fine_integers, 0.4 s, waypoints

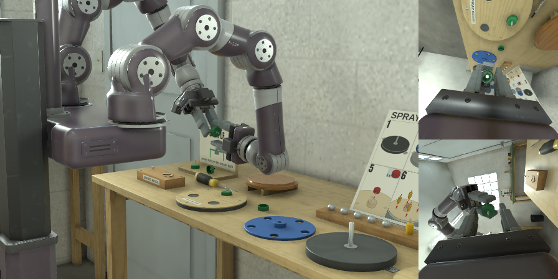R 415 7 201, -1 99 17, 1 17 -99, 48. L 415 38 203, 1 -64 -77, 100 1 0, 29. Base. Camera -526 -1237 447, 58 80 -17, 81 -59 1
41459,681,20073,-13984,-110,-36,4846,41493,3765,20318,18048,18266,-6600,2917,0,0,0

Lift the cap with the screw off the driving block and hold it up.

41462,689,20078,-14005,-66,-62,2146,41481,3774,20292,18049,18267,-6600,2225,-3,-4,0
